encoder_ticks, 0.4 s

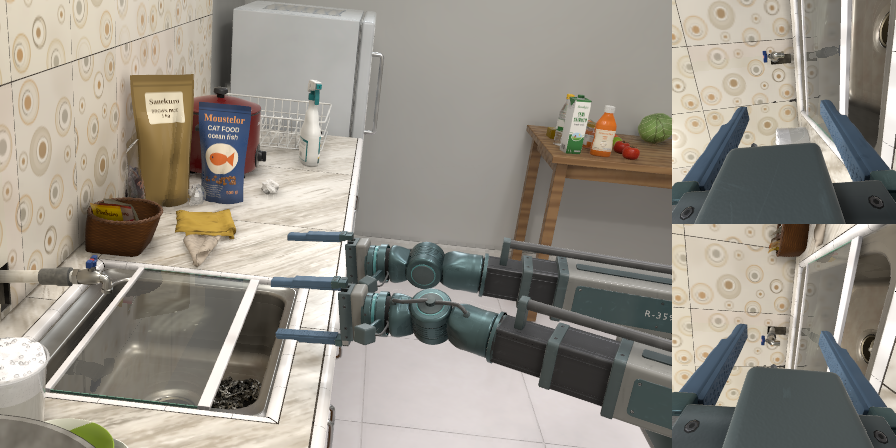R joints 9 37 42 -10 -8 98, 755 -291 915, 97 -18 -15, -15 0 -99, 80. L joints -25 66 56 -61 -17 -27, 756 -93 915, 97 -17 -15, -15 0 -99, 80. Torso joints 461. Camera 650 937 1453, 3 -94 -35, -99 -6 9
2153,37,42,1938,1951,3166,80,1762,66,56,1358,1852,1744,80,461

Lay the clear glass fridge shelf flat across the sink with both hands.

2153,35,41,1929,1958,3174,80,1761,64,55,1328,1855,1773,80,461
